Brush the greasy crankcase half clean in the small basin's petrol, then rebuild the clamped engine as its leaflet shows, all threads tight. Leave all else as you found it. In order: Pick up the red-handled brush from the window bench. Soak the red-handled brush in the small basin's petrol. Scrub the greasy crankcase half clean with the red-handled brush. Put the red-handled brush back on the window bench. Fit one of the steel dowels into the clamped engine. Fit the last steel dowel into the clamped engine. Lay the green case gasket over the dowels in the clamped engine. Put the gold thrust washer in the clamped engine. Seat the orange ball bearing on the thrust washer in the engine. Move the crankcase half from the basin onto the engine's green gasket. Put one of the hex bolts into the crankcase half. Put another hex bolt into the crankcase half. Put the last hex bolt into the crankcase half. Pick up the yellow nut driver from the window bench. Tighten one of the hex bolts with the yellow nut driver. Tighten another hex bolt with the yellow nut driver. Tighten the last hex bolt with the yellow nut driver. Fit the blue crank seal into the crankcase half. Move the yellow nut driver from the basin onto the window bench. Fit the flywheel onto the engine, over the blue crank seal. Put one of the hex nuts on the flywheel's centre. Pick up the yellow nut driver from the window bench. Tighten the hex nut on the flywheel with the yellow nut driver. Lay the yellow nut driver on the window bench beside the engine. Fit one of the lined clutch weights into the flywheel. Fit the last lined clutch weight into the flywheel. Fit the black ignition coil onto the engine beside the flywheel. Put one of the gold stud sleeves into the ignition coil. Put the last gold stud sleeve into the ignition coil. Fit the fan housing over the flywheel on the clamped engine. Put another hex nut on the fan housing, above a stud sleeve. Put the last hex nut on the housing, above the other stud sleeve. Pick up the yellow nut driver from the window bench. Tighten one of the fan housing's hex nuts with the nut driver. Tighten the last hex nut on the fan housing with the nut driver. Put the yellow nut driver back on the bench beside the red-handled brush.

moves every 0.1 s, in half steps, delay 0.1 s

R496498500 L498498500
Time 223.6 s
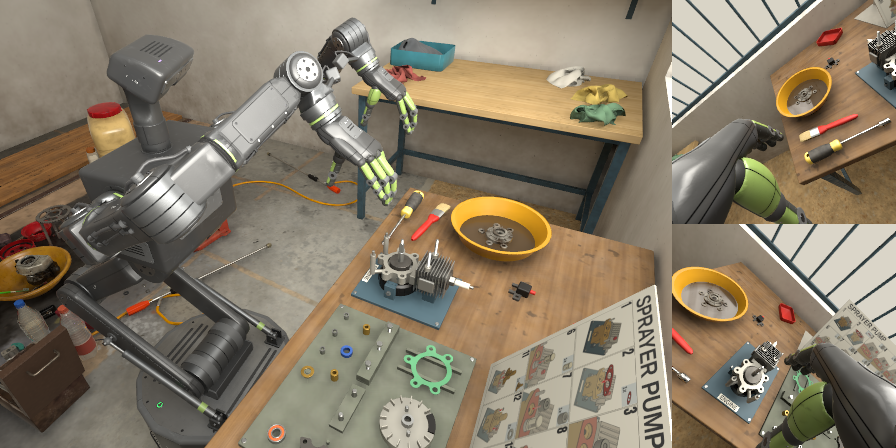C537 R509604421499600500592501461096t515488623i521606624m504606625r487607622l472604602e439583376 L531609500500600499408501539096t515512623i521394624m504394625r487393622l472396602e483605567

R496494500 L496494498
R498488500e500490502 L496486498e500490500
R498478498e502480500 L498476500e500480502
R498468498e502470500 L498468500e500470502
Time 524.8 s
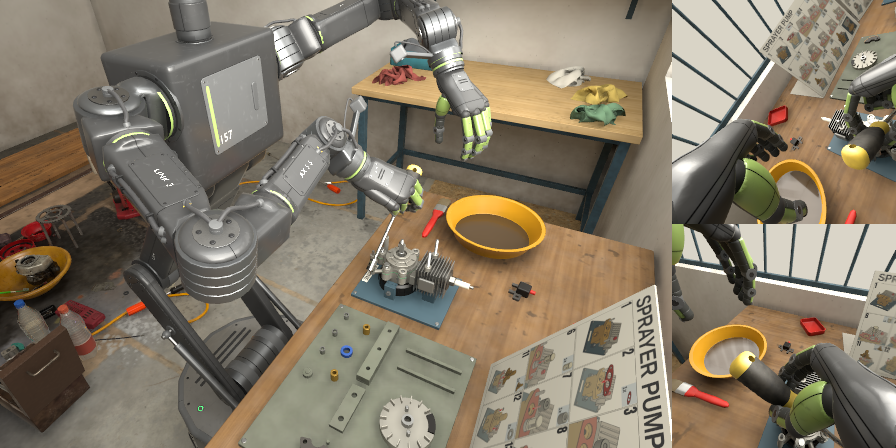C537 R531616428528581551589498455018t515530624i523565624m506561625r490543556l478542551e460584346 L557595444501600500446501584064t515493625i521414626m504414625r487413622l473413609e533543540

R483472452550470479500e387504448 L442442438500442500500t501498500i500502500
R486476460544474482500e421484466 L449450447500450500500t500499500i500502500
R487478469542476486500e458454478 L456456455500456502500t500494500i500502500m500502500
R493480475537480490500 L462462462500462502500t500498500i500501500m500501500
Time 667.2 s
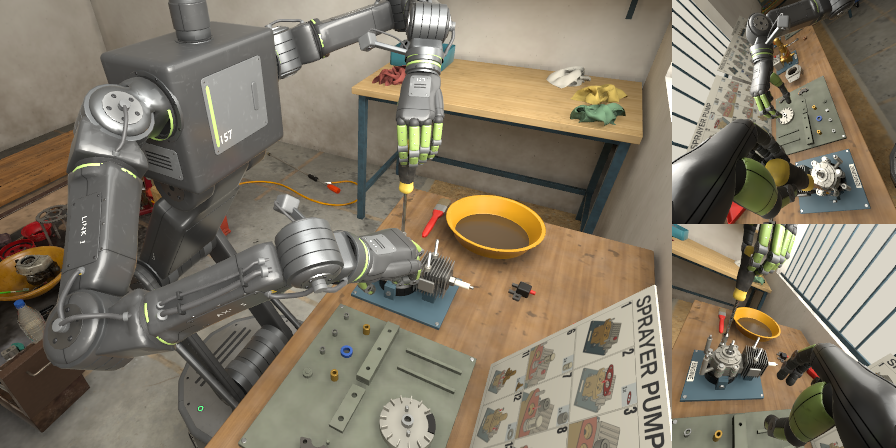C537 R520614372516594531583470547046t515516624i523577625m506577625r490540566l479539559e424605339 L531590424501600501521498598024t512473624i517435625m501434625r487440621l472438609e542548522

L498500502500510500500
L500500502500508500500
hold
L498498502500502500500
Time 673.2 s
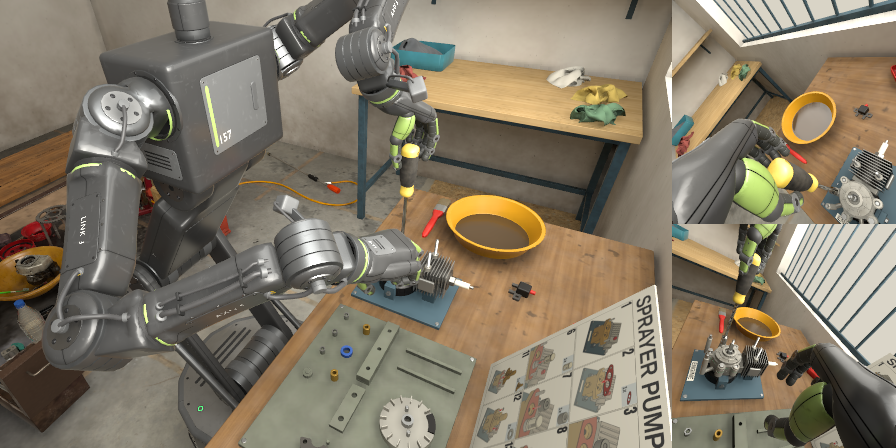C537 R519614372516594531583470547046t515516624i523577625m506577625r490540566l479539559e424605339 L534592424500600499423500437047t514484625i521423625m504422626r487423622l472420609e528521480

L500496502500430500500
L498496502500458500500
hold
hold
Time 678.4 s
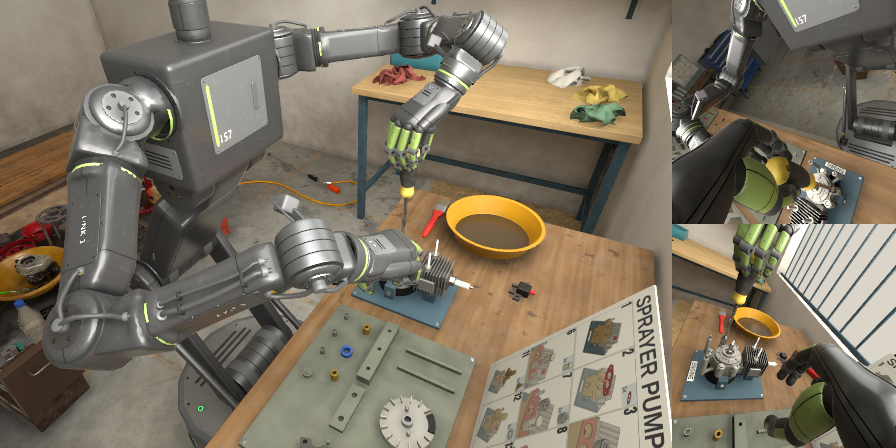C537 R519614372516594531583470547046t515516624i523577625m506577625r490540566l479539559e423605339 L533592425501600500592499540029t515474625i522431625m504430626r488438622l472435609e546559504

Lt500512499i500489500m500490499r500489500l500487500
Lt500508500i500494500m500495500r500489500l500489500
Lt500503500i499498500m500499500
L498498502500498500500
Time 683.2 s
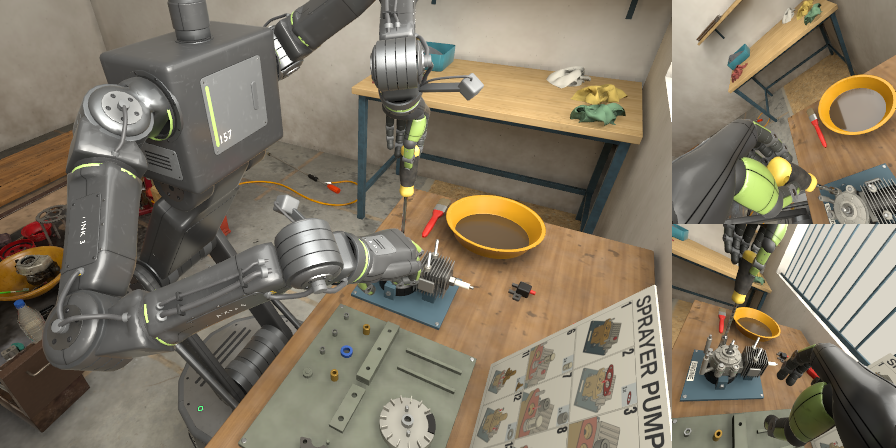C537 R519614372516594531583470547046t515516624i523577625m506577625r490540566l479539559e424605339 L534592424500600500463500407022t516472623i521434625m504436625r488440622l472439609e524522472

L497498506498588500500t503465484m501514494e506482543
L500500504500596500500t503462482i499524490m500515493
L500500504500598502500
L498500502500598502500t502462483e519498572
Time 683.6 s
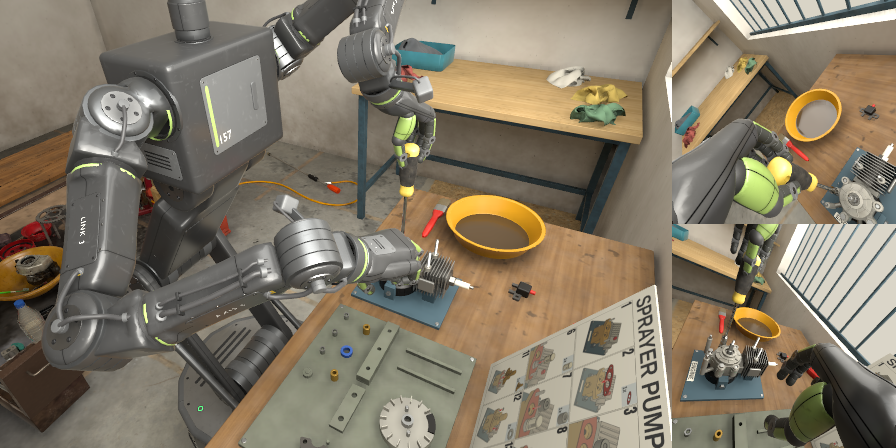C537 R519614372516594531583470547046t515516624i523577625m506577625r490540566l479539559e424605339 L534592424500600500416500446022t517472624i522435625m504436626r488442622l472440609e526518481

L498500502500598500500
L496500504500598500500
L495500506500598502500e528530595
L497500506500600502500
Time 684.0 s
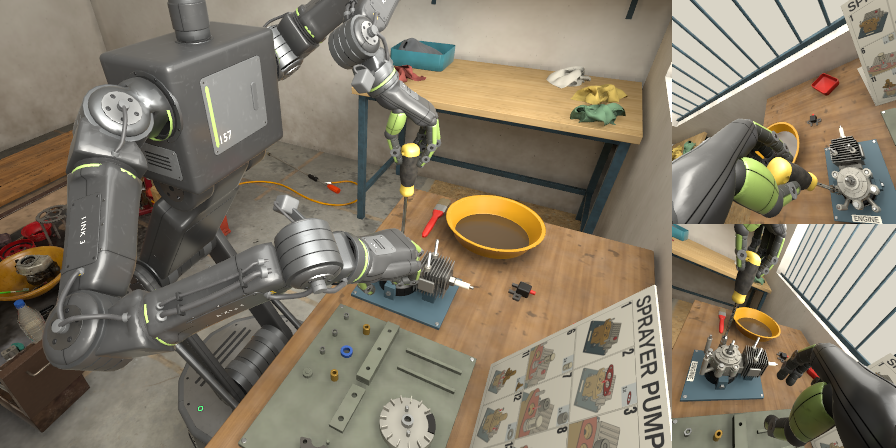C537 R519614372516594531583470547046t515516624i523577625m506577625r490540566l479539559e424605339 L533592424501600501402500519022t516472624i522435625m503436626r488442622l472440609e531520499

L498500504498600502500e523550593
L500500504498596502500
L500500504500588502500
L500500502500580502500
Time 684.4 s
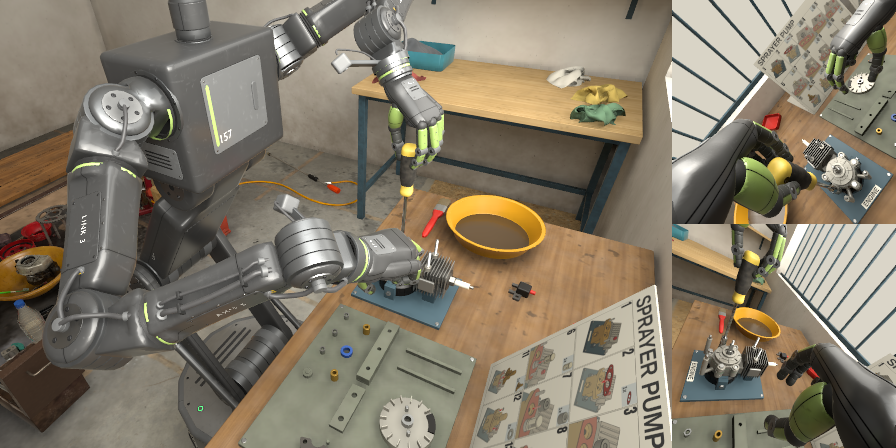C537 R519614372516594531583470547046t515516624i523577625m506577625r490540566l479539559e424605339 L533592424501600501442500581022t516472624i522435625m503436626r488442622l472440609e536530518

L500500502500578502500
L500500502500578502500e525576509
L500500502500582502500e533598491
L502500504502588502500
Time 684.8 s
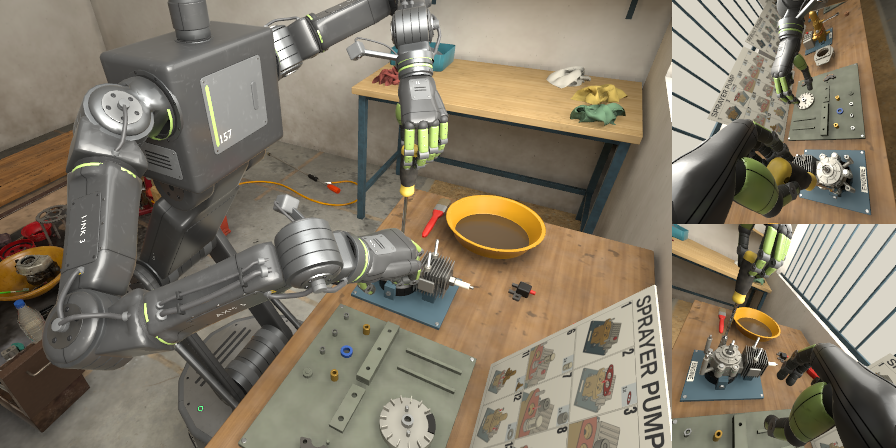C537 R519614372516594531583470547046t515516624i523577625m506577625r490540566l479539559e424605339 L533592424502600500499500600022t515472624i522435625m503436626r488442622l472440609e540543524

L502500504502592500500
L498498502500596500500
L498498502500596500500
L498498500500582500500
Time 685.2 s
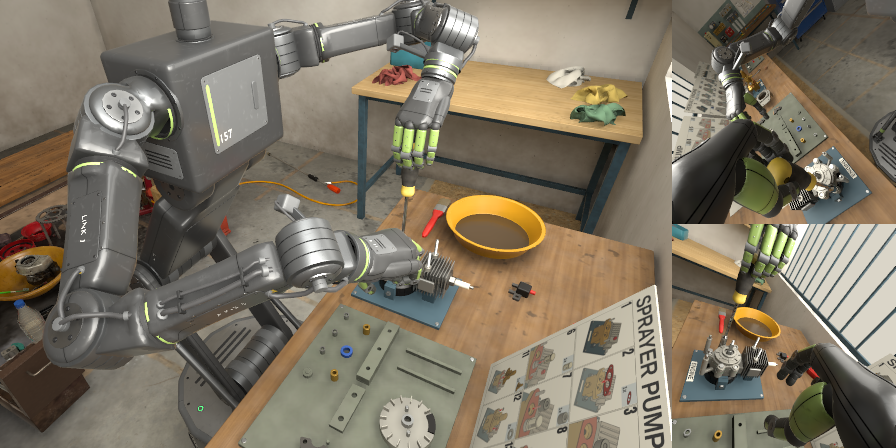C537 R520614372516594531583470547046t515516624i523577625m506577625r490540566l479539559e423605339 L533592425501600500563499578022t515472624i522435625m503436626r488442622l472440609e545556516

L498498500500562500500
L498498502500534500500
hold
L500498504
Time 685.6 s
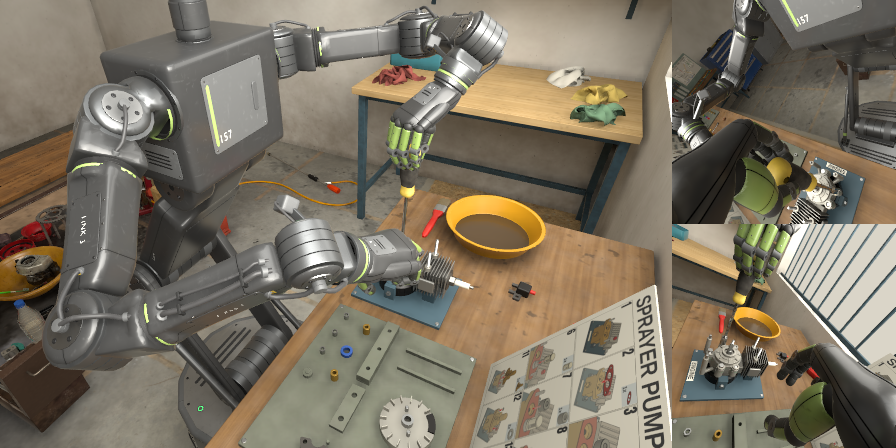C537 R520614372516594531583470547046t515516624i523577625m506577625r490540566l479539559e423605339 L533592425500600499592500540022t515472624i522435625m503436626r488442622l472440609e546559504

hold
hold
Lt503463484i498523492
Lt501481495i498511497m501507498
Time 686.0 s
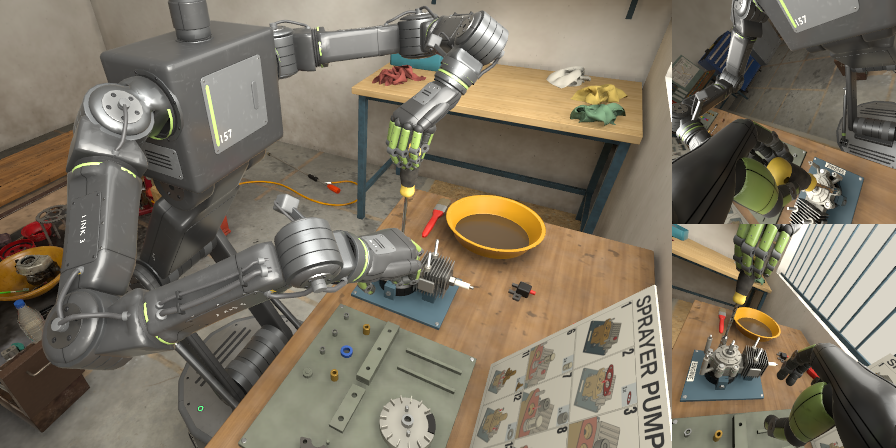C537 R519614372516594531583470547046t515516624i523577625m506577625r490540566l479539559e423605339 L533592425500600499592500540022t515472624i522435625m503436626r488442622l472440609e546559504

Lt500501500i499500500m500499500
Lt500502500i500498500m500498500r500497500l500497500
Lt500503500i501496500m500496500r500495500l500495500
Lt500510499i500488499m500488499r500487500l500483500
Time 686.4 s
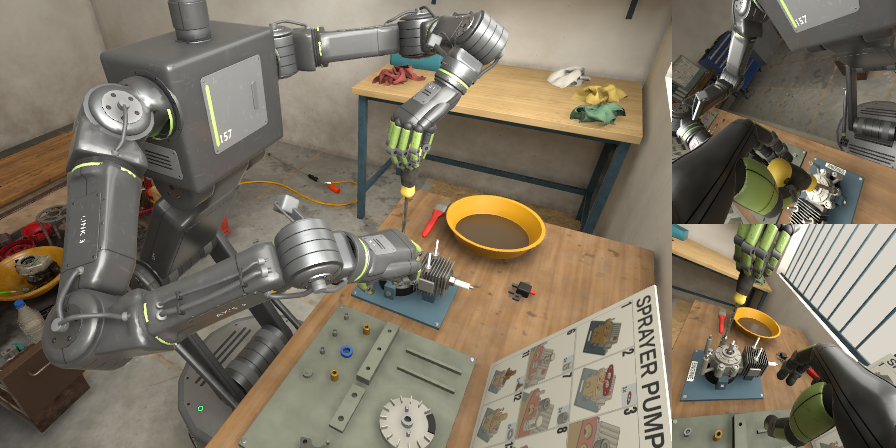C537 R519614372516594531583470547046t515516624i523577625m506577625r490540566l479539559e423605339 L533592425500600499592500540026t515475624i522434626m503435626r488442622l472440609e546559504

Lt500511500i499487500m500488500r500483500l500484500
Lt500506500i499494500m501492500l501488500
Lm501498500r500493500l500495499
Lt500499500
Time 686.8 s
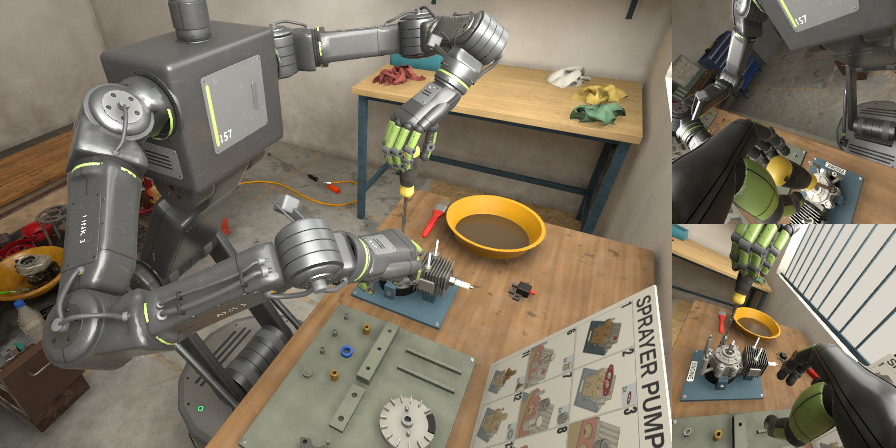C537 R519614372516594531583470547046t515516624i523577625m506577625r490540566l479539559e423605339 L533592425501600500592500540048t515485624i521421625m503422626r488424622l472422610e546559504

hold
L498498502500496500500
L498498502500490500500e499492506
L498498502500470498500e497488528
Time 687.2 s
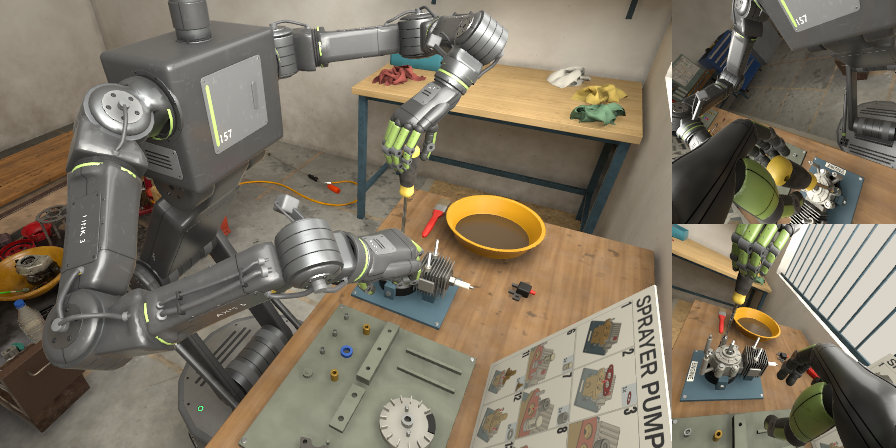C537 R519614372516594531583470547046t515516624i523577625m506577625r490540566l479539559e423605339 L533592425500600500591500541047t515484624i521423625m504422626r488422622l472420609e546559504

L498498504500442498500
L498498504500422500500
L498496504500410500500
L498498502500408500500e486470559
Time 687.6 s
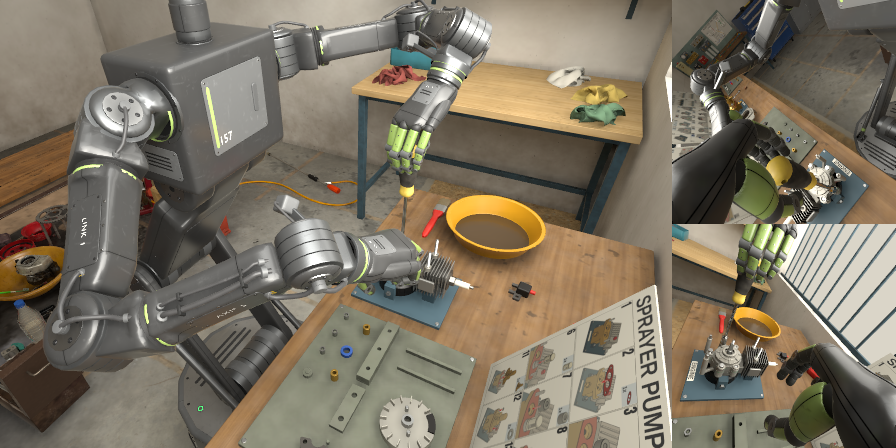C537 R519614372516594531583470547046t515516624i523577625m506577625r490540566l479539559e424605339 L533592425501600501568499573047t515484624i521423625m504422626r488422622l472420609e545556514

L498498500498410500500e483458549
L498498500498414500500e481448530
L496500502500418500500
L498498502500418500500
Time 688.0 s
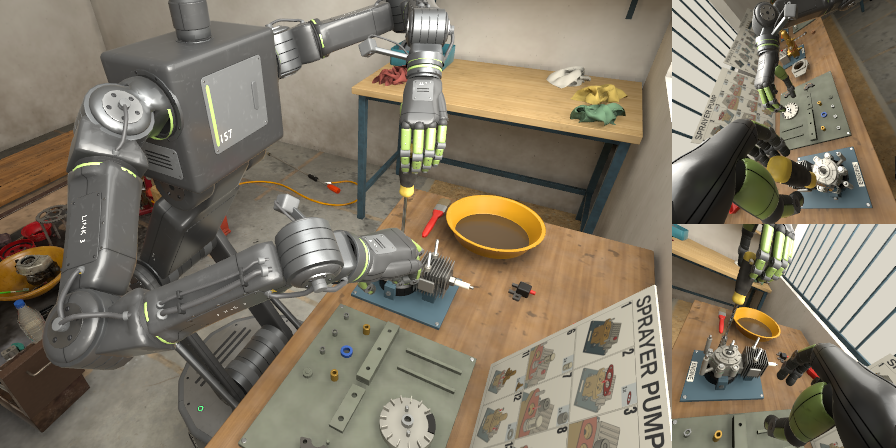C537 R520614372516594531583470547046t515516624i523577625m506577625r490540566l479539559e423605339 L533593425501600501506499600047t515484624i521423625m504422626r488422622l472420609e541547524

L498498500500416500500
L500498500500414500500
L500498500500412500500e494452443
L500498500500406500500
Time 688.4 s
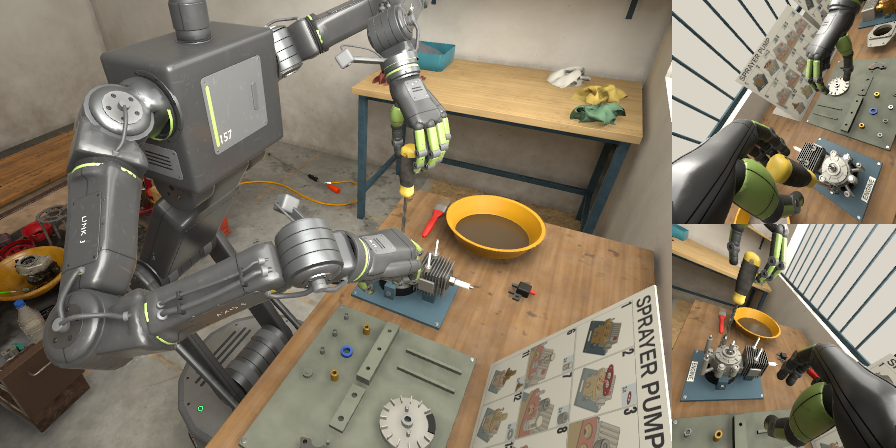C537 R519614372516594531583470547046t515516624i523577625m506577625r490540566l479539559e424605339 L533592425500600501446500584047t515484624i521423625m504422626r488422622l472420609e539539520

L498498502500402498500
L500498502502400498500e482460402
L500498502502400500500e470454400
L498498502502402500500
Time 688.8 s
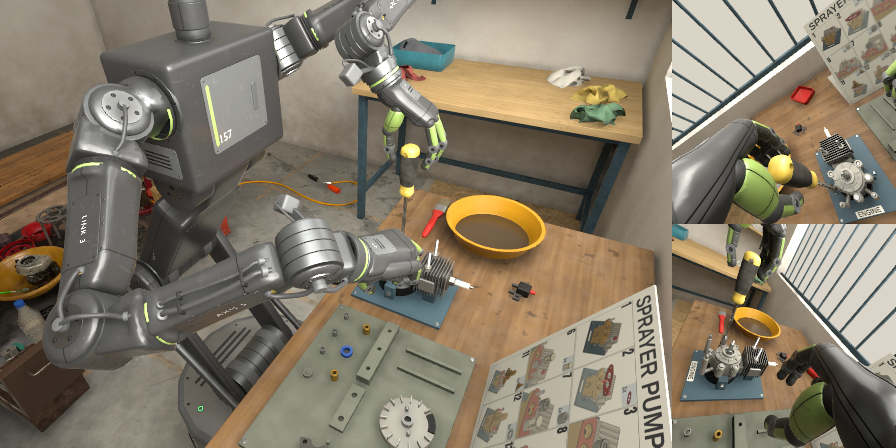C537 R520614372516594531583470547046t515516624i523577625m506577625r490540566l479539559e424605339 L533592425500600500406500535047t515484624i521423625m504422626r488422622l472420609e537529502

L498496502502402500500e475484413
L500498502502402500500
L500498504502402500500e469490428
L500500504500402500500e466486438
